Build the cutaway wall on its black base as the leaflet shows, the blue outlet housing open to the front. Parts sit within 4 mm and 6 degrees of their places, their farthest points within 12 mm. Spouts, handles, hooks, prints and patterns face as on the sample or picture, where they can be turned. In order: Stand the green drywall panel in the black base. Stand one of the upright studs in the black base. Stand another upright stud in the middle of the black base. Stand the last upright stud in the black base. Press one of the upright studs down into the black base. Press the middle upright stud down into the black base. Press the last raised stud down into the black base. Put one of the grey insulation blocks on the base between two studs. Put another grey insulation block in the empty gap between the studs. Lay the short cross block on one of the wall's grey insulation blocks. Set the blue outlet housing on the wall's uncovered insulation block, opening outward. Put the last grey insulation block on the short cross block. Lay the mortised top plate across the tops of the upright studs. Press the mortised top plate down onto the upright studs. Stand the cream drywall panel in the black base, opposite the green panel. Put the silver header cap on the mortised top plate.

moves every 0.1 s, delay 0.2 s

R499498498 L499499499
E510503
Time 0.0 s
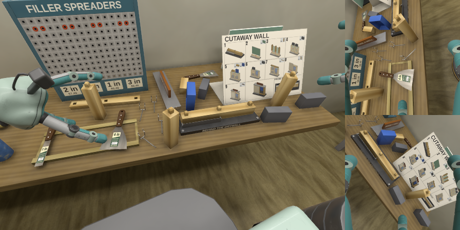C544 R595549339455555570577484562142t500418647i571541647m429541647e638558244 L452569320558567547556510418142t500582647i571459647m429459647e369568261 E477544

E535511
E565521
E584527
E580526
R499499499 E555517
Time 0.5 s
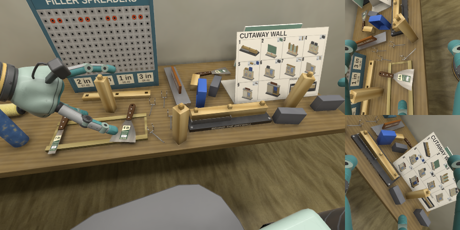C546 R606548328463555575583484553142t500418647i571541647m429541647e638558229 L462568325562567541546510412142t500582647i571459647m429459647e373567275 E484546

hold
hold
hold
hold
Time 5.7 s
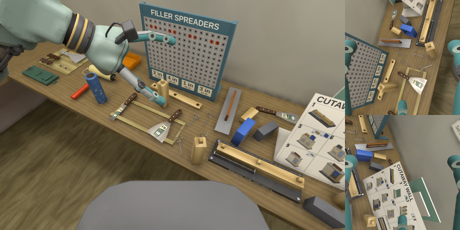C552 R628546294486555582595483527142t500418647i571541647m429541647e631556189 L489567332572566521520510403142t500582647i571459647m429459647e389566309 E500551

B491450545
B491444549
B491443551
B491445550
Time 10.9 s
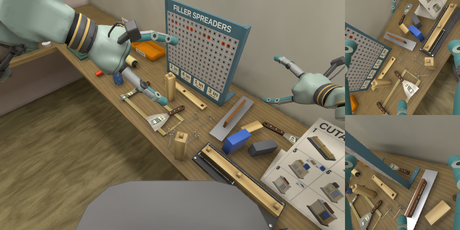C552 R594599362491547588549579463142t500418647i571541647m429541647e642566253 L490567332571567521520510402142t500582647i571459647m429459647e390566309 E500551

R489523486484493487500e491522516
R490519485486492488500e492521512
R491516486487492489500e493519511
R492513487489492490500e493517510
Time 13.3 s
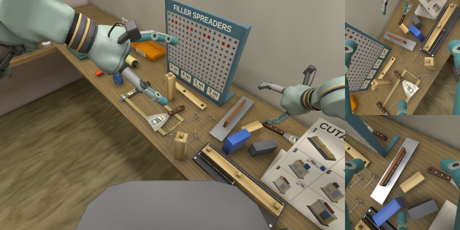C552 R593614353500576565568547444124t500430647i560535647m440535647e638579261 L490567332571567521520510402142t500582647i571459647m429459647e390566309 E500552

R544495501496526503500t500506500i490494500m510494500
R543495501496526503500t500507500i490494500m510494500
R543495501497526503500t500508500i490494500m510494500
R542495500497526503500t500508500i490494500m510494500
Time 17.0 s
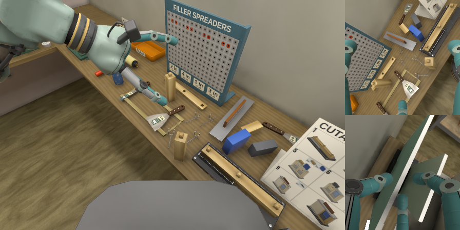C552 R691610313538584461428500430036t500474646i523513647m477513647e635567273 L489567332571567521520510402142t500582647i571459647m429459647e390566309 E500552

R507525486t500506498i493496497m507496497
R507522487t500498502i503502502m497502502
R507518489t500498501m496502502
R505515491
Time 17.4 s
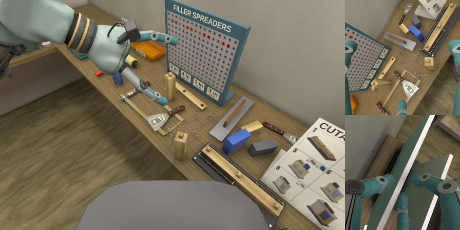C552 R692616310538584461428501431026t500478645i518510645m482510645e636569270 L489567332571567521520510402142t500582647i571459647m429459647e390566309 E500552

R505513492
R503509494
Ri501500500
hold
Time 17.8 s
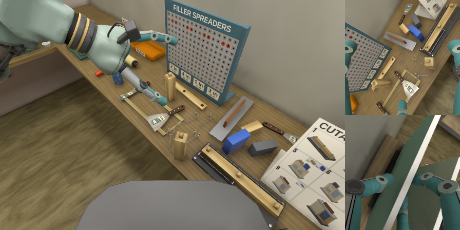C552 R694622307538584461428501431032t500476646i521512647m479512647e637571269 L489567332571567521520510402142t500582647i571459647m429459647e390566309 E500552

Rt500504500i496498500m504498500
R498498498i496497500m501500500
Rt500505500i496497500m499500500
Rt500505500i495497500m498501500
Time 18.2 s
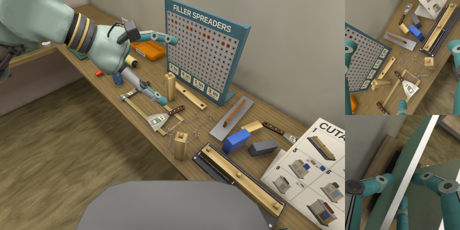C552 R695624307538584461428501431032t500476646i521512647m479512647e637572268 L489567332571567521520510402142t500582647i571459647m429459647e390566309 E500552

Rt500505500i495497500
Rt500505500i495498500
Rt500505500i495497500
Rt500501500i499499499m501499500
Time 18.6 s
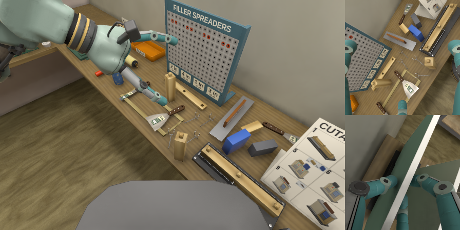C552 R695624306538584461428501431023t500483646i515509647m479512647e637572268 L489567332571567521520510402142t500582647i571459647m429459647e390566309 E500552

Rt500507496i490493493m511494495
Rt500515491i481487486m521488489
Rt500520488i476484482m525486484
Ri483485486m516489489
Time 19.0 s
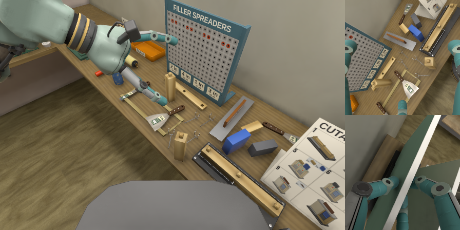C552 R695624307538584461428501431014t500486646i510508645m484509645e637572268 L489567332571567521520510402142t500582647i571459647m429459647e390566309 E500552

Rt500521488i487484489m510490493
Ri488484490m509490494
Ri489483490m509489494
hold
Rt500521487i490482488m509489493
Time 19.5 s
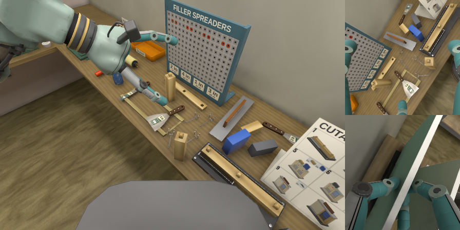C552 R695624306538584461428501431005t500487646i504507643m492507642e637572268 L489567332571567521520510402142t500582647i571459647m429459647e390566309 E500552

R499497498
R498492499t500521488i490481489m508489493
R498486499
R498476498i491481489m507489493
R498470498500501500500
R498466498t500522487i492480489m507489494
R498468498
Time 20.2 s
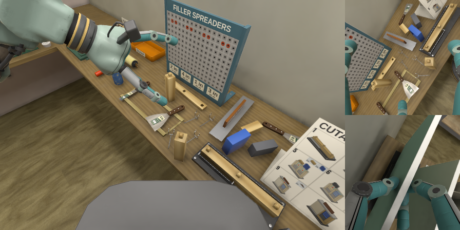C552 R695621307538584461428501431005t500486646i504506643m492506642e637571268 L489567332571567521520510402142t500582647i571459647m429459647e389566309 E500552

R498476498i493480489m506489494
R498485498t500520488i483487485m514491490
hold
hold
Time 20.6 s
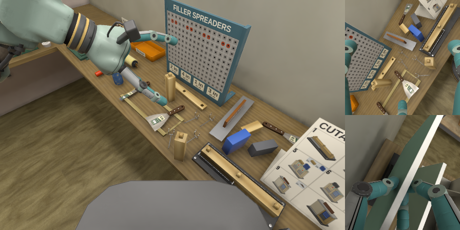C552 R695613306537584461427501431005t500486646i504506643m492506642e637568268 L489567332571567521520510402142t500582647i571459647m429459647e389566309 E500552

hold
Ri485485486
hold
Re500493503
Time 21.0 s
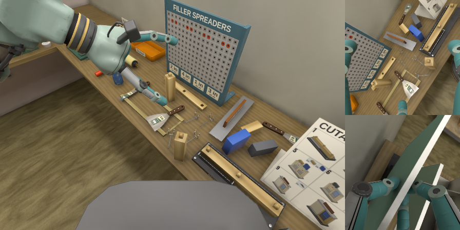C552 R695611306537584461427500432005t500486646i503507643m492506642e637567268 L489567332571567521520510402142t500582647i571459647m429459647e389566309 E500552

hold
Re501487502
Re501486503
hold
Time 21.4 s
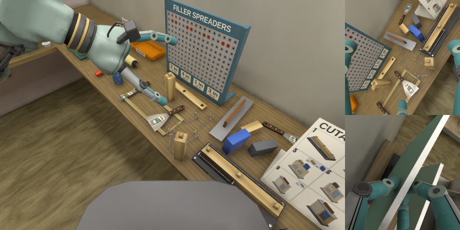C552 R695611306537584461427500431005t500486646i503507643m492506642e638566268 L489567332571567521520510402142t500582647i571459647m429459647e389566309 E500552

Re500488502
hold
Re500488504
Ri486484486
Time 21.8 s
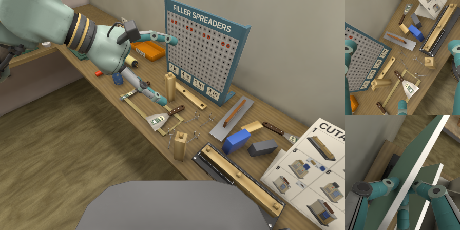C552 R695611306537584461427500432005t500486646i503507643m492506642e638562267 L489567332571567521520510402142t500582647i571459647m429459647e389566309 E500552

Re499488504
Re499489504
Re499488504
hold
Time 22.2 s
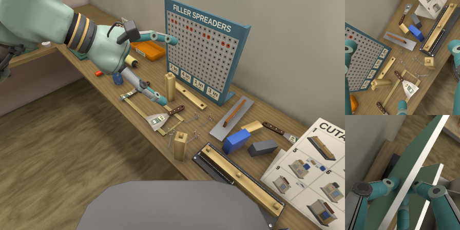C552 R695611306537584461427500431005t500486646i503507643m492506642e638559267 L489567332571567521520510402142t500582647i571459647m429459647e389566309 E500552

hold
hold
hold
hold
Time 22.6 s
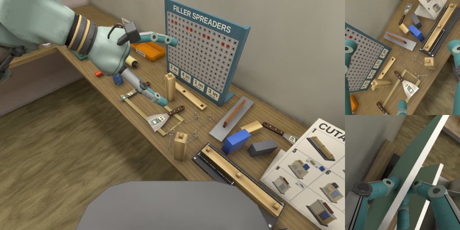C552 R695612306537584461427500432005t500486646i503507643m492506642e639556267 L489567332571567521520510402142t500582647i571459647m429459647e389566309 E500551

R495483502
R492468506500500499500e497487508 Le500500501
R487449510
R484437513
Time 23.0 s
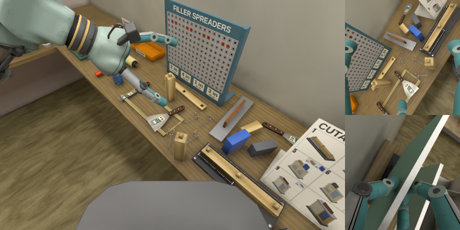C552 R695611306537584461427500432005t500486646i503507643m492506642e638556267 L489567332571567521520510402142t500582647i571459647m429459647e389566309 E500552

R482429514500498499500i486483486
R481426514501496499500
R482425514505497499500
R482424514509498498500
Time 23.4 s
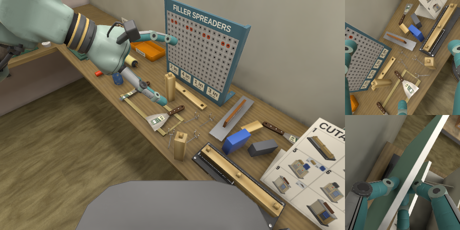C552 R691595311538584461427501431005t500486646i503507643m492506642e637549270 L489567332571567521520510402142t500582647i571459647m429459647e389565309 E500552

R482423511510497498500e492461504
R481423507509495498500e491456499
R479423500504491498500e489451493
R479426493500488498500e488449490
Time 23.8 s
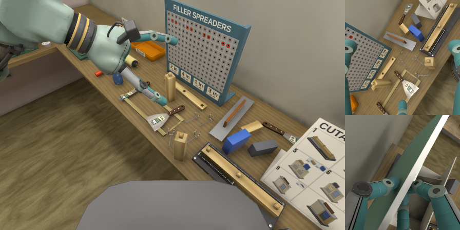C552 R686572316540586468430507429005t500486646i503507643m492506642e636540271 L489567332571567521520510402142t500582647i571459647m429459647e389565309 E500552

R480435488494486497500e488454490
R483446486490485496500i487482486e488461491
R487459486488487496500
R491470489489489497500
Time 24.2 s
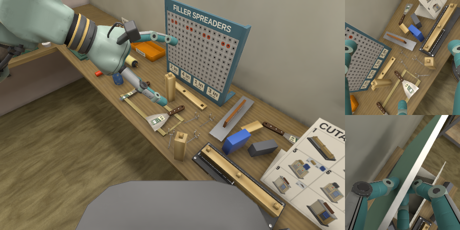C552 R681551316545586475438510422005t500486646i503507643m492506642e633525268 L489567332571567521520510402142t500582647i571459647m429459647e389566309 E500552

R494481492
R496489495496496499500
hold
hold
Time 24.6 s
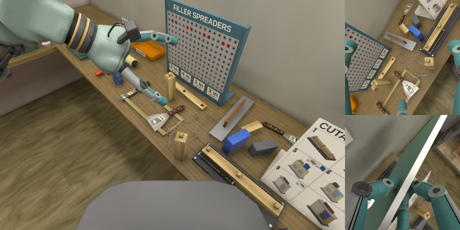C552 R678540313552581472449502414004t500486646i503506643m492506642e631517265 L490567332571567521520510402142t500582647i571459647m429459647e390565309 E500552

hold
hold
hold
R497497498
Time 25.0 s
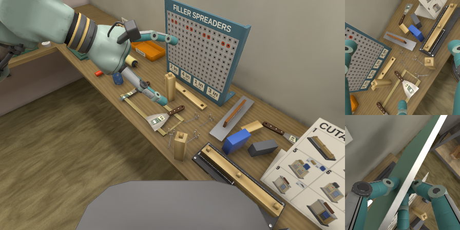C552 R678539312552580471451501413004t500486646i503506643m492506642e630517265 L489567332571567521520510402142t500582647i571459647m429459647e389565309 E500552

R496497498
hold
hold
hold
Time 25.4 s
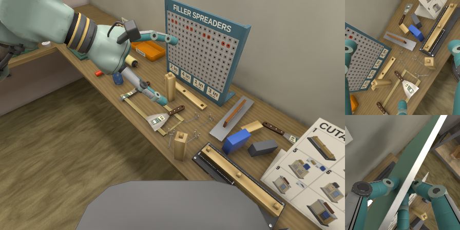C552 R678539312552580471450501413004t500486646i503506643m492506642e630517265 L489567332571567521520510402142t500582647i571459647m429459647e389565309 E500552

hold
B501506498
Rt499520488i488481486 B504516495
B508528492
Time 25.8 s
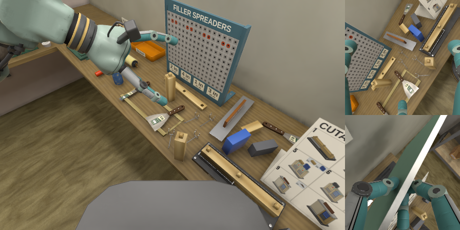C552 R678539312552580471450501413004t500486646i503506643m492506642e630516265 L489567332571567521520510402142t500582647i571459647m429459647e389565309 E500552

B511539489
B513549487
B515557484
B517562483
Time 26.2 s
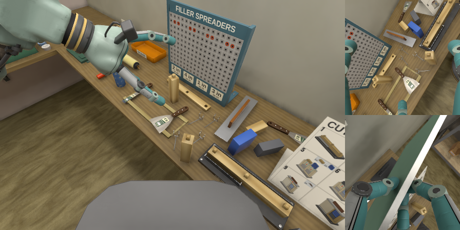C552 R676540313552580471451501413004t500486646i503506643m492506642e630516266 L488567332571567522520510403142t500582647i571459647m429459647e388566308 E500552

B518565481
B518565481
B518564482
B517560483
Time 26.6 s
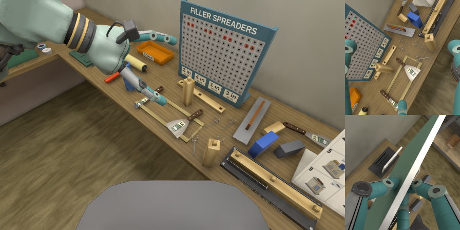C552 R678539313552580471450501413004t500486646i503506643m492506642e634516265 L489567332571567521520510402142t500582647i571459647m429459647e392566307 E500552

B515555484
B513547486
B510538490
B507527493
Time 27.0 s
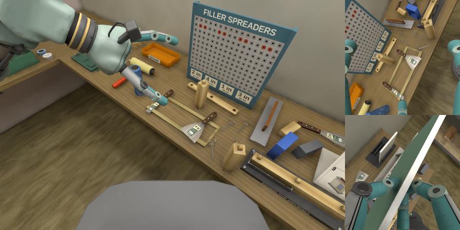C552 R678539312552580471450501413004t500486646i503506643m492506642e634517264 L490567332571567521520510402142t500582647i571459647m429459647e393565308 E500551

B504516496
B502507498
B501509497
B502519495
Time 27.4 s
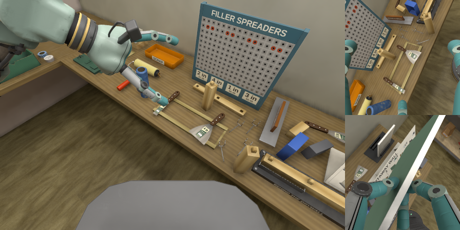C552 R678538312553580471451501413004t500486646i503506643m492506642e633517264 L490567332572566521520510402142t500582647i571459647m429459647e392565309 E500551

B504533491
B505544489
B506553487
B507560486
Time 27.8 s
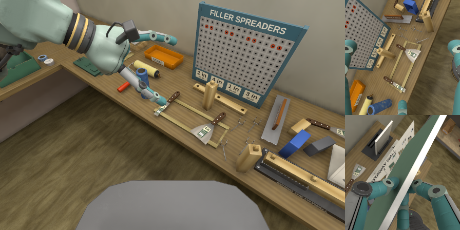C552 R676541313551581471450501413004t500486646i503506643m492506642e628516266 L488566332571567522519511403142t500582647i571459647m429459647e387565308 E500552

B508565484
B509567483
B509567483
Rt499521488i488480487 B508564484
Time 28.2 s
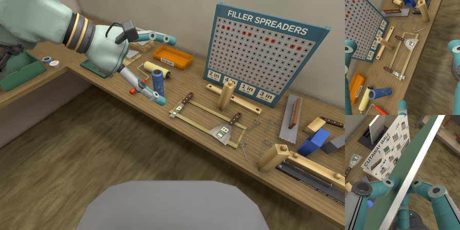C552 R677538313553580471450501413004t500486646i503506643m492506642e634516266 L489567332572566521520510403142t500582647i571459647m429459647e393566308 E500552

B507560485
B507555486
B506548488
B505538491
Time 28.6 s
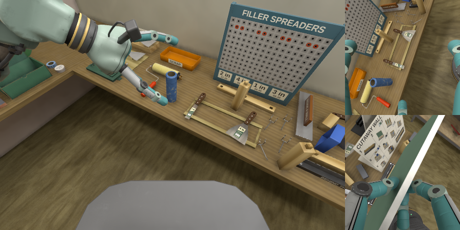C552 R678539312552580471450501413004t500486646i503506643m492506642e634517265 L490567332571567521520510402142t500582647i571459647m429459647e393565308 E500551

B503526494
B502514496
hold
hold
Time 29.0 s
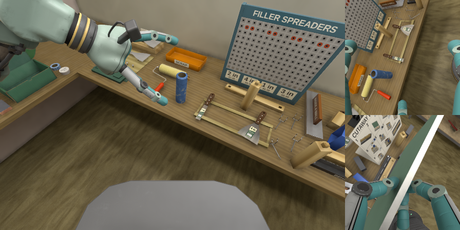C552 R678538312553580471451501413004t500486646i503506643m492506642e634516265 L490567332572566521520510402142t500582647i571459647m429459647e393565309 E500551

hold
hold
hold
hold
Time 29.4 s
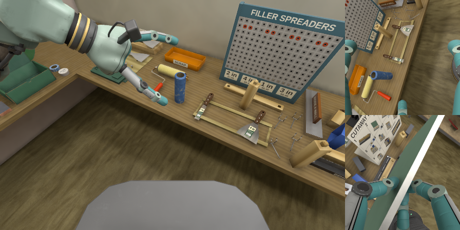C552 R678540312552581471450501413004t500486646i503506643m492506642e629517265 L489566332571567521520510402142t500582647i571459647m429459647e388565309 E500552

R499510501501500502500 L497499499
R507526504502501504500e505518506
R514545507502501505500
R517556509502501504500
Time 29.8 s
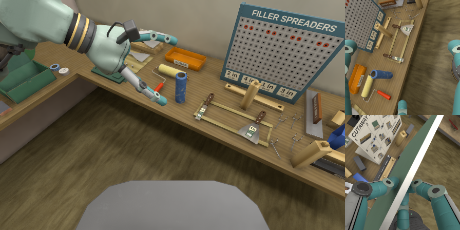C552 R678540313552581472451501413004t500486646i503506643m492506642e631516265 L490567332571567521520510402142t500582647i571459647m429459647e390565309 E500551

R516562509501501503500
R514565508500502502500
R512566507
R511568506
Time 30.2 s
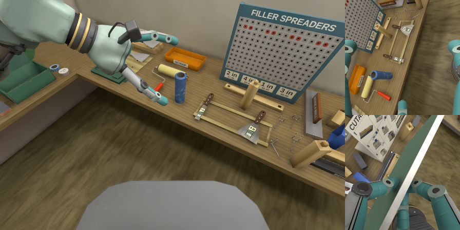C552 R683558316547584472449500414004t500486646i503506643m492506642e633526267 L490567332571567521520510402142t500582647i571459647m429459647e389565309 E500552

R510569504501500499500
R510569503
R510568502500499497500
R509564502499497496500
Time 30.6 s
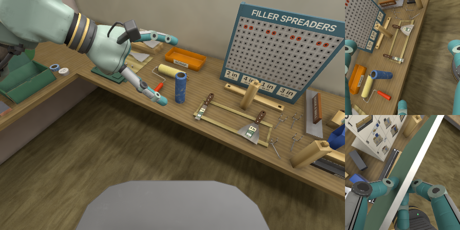C552 R687580318546584471448499415004t500486646i503506643m492506642e636537269 L489567332571567521520510402142t500582647i571459647m429459647e389565309 E500552

R506556500498497495500
R502546498499497495500
R499536495
R496527493
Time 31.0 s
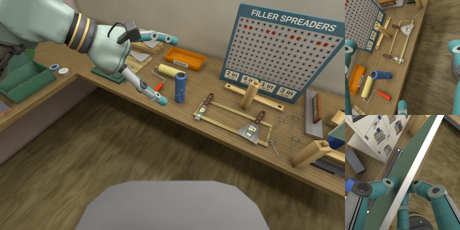C552 R690600319550581471450500414004t500486646i503506643m492506642e637546269 L489567332571567521520510402142t500582647i571459647m429459647e389565309 E500552

R496518493
R496511493
R496506494
R496503495
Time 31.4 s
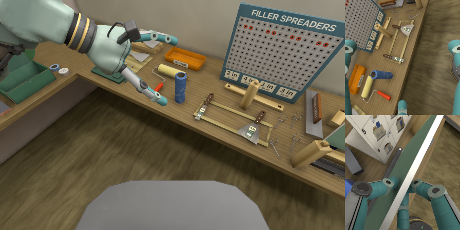C552 R690610318552580471451501413004t500486646i503506643m492506642e638550268 L489567332571567521520510402142t500582647i571459647m429459647e389565309 E500552

hold
Rt499521487i489480486
hold
Rt499521488
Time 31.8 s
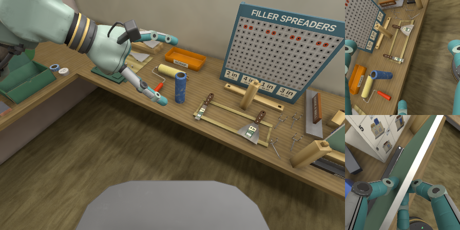C552 R689612317552580471451501413004t500486646i503506643m492506642e639551267 L489567332571567521520510402142t500582647i571459647m429459647e389565309 E500552

hold
hold
hold
hold
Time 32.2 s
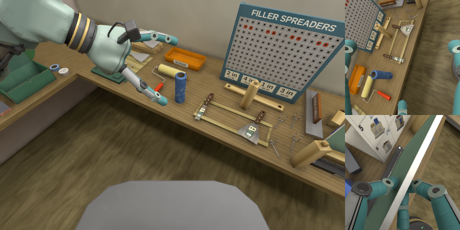C552 R689612317552580471451501413004t500486646i504506643m493506641e639551266 L489567332571567521520510402142t500582647i571459647m429459647e389565309 E500552

R499497499
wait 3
R499497498
R499498496
R499499494500499499500
R499501493500498499500
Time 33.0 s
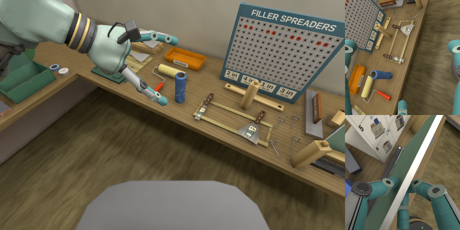C552 R689612317552580471451501413004t500486646i504506643m493506641e639551267 L490567332571567521520510402142t500582647i571459647m429459647e389565309 E500552

R499502494
R499503495
R499504497
R498505498
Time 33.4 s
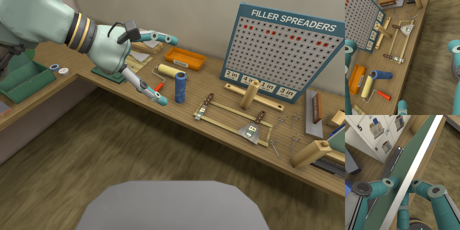C552 R690613316553580472452501412004t500486646i504506643m493506641e639551265 L490567332571567521520510402142t500582647i571459647m429459647e389565309 E500551

R498505499
R497504500
R495502501
R494501502t499521488i490480487e497498508
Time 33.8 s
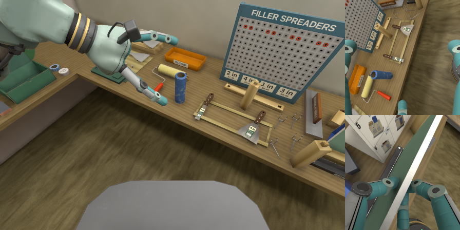C552 R690615315553580472452501412004t500486646i504506643m493506641e639552265 L489567332571567521520510402142t500582647i571459647m429459647e389565309 E500552

R492500502t499521488e497497507
R494501501t499521488e497497505
R497502499501500501500t499521488
R501502498t499521488
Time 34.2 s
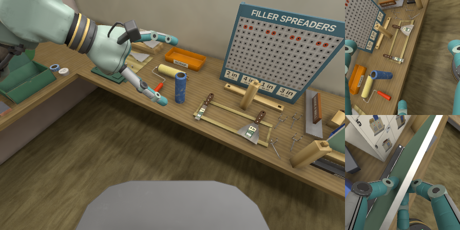C552 R689617316553580472452501412004t500486646i504506643m493506641e639552266 L489567332571567521520510402142t500582647i571459647m429459647e389565309 E500552

R502502497502500502500t499521488
R503503496t499521487
R503503496502500502500t499521487
R503503496t499521487
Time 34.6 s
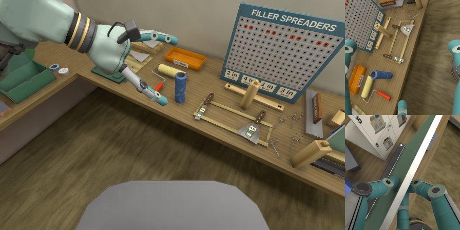C552 R689618316553581473452501412004t500486646i504506643m493506641e639552266 L490566332571567521520510402142t500582647i571459647m429459647e389565309 E500552

R503502496501500502500t499521487
R503502496501500502500t499521488
R502501496t499521488
R501500497t499521488
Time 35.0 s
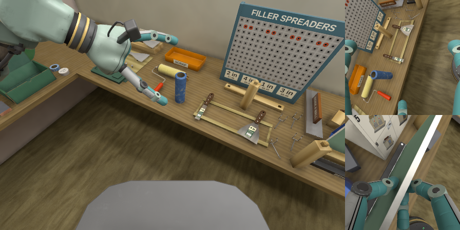C552 R690620315551582474452502412004t500485646i504505643m493506641e639553265 L490566332571567521520510402142t500582647i571459647m429459647e389565309 E500552

Rt499522487
Rt499522487
Rt499521487
Rt499521487
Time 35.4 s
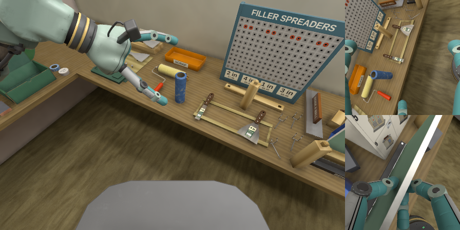C552 R691621315550583475452502412004t500485646i504505643m493506641e639553265 L489566332571567521520510402142t500582647i571459647m429459647e389565309 E500552

Rt499521488i489482487m512492491
R499498499t499510495i495491495m506496496
Rt500499500i500500501m500500501
Rt500498500i501501500m499501500
Rt500498500i502501500m498501500
Rt500498499i502501499
Rm501499499
Ri502500500
